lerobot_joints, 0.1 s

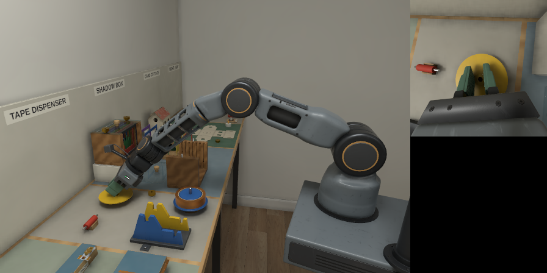R joints -9 62 67 62 17 104, 744 161 898, 60 36 -71, 51 -86 0, 21. Torso joints 539. Base. Camera 110 750 1361, 42 -85 -33, -90 -45 0
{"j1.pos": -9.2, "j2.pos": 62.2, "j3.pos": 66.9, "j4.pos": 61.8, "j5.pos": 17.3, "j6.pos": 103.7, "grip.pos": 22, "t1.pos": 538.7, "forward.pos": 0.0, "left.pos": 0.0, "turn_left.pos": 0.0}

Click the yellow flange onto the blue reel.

{"j1.pos": -8.3, "j2.pos": 53.3, "j3.pos": 79.4, "j4.pos": 71.5, "j5.pos": 17.8, "j6.pos": 92.2, "grip.pos": 0, "t1.pos": 538.7, "forward.pos": 0.1, "left.pos": 0.0, "turn_left.pos": 0.0}
